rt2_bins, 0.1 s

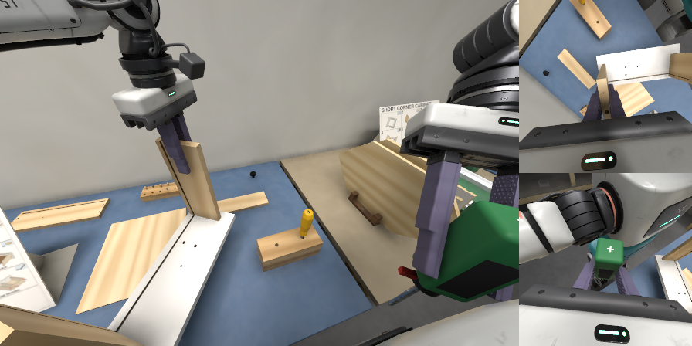R 159 -240 376, -54 46 -70, 64 77 0, 42. L 495 34 335, 3 -3 -100, -83 55 -4, 15. Base. Camera 152 -26 566, 73 -23 -64, -30 -95 0

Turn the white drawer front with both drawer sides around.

0 128 128 128 128 128 128 192 135 128 130 128 127 140 255 128 128 128
